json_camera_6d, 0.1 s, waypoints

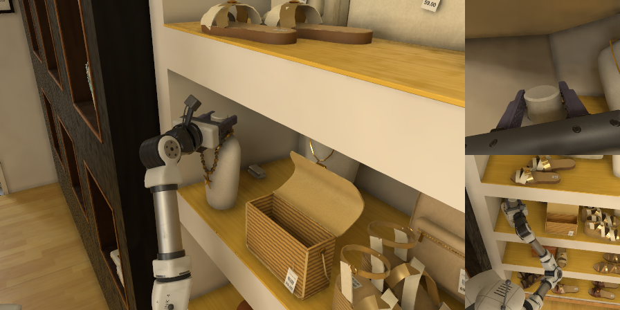R -26 -90 945, 53 -38 75, 85 22 -49, 54. Camera 555, 0 -91 -42
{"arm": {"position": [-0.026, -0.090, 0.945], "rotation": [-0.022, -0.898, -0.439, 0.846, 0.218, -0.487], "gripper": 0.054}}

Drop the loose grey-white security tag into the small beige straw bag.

{"arm": {"position": [-0.047, -0.096, 0.953], "rotation": [-0.022, -0.896, -0.444, 0.817, 0.240, -0.525], "gripper": 0.041}}
